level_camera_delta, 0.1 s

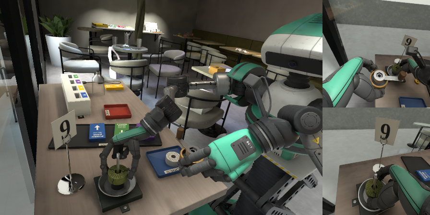R -73 392 391, -9 85 -51, -99 -1 15, 53, tips 15 11 125, 24 80 126, 6 77 126, -10 41 66, -22 40 59. L 104 280 333, -45 76 46, 71 -1 71, 45, tips 15 -16 124, 24 -76 126, 6 -76 125, -10 -43 56, -22 -42 51. Camera 460, 5 43 90, 99 -12 0

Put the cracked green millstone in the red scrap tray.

R500499500500500500482i500492500m500499500r500500500l500500500 L500499500500500500485t503471493i499515497m500514496r500500500l501501501
